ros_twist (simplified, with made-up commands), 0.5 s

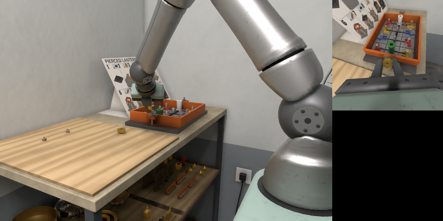R 571 -292 104, 28 -71 -65, -93 -37 0, 27. Base. Camera 52 559 328, 46 -86 -24, -88 -47 1

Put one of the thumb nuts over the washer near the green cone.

twist: {linear: {x: 0.003, y: -0.005, z: -0.007}, angular: {x: 0.00, y: 0.00, z: 0.00}}
gripper: {position: 0.017}
cmd_vel: {linear: {x: 0.000, y: 0.000}, angular: {z: 0.000}}
